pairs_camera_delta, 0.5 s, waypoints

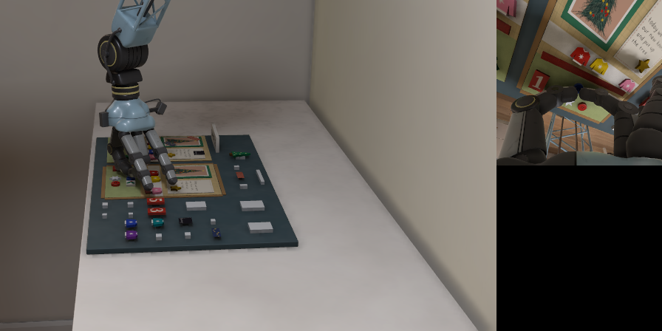R -263 20 1854, 2 96 29, 62 22 -76, 1, tips 0 -15 158, 30 124 157, 0 10 160, -30 124 157. Camera 1542, 3 -94 -34

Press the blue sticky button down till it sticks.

position x=-1 y=+14 z=+6 grip=-1 thumb thumb_x=+0 thumb_y=+2 thumb_z=-1 index index_x=+0 index_y=-2 index_z=+2 middle middle_x=+0 middle_y=-3 middle_z=+0 ring ring_x=+0 ring_y=-3 ring_z=+2
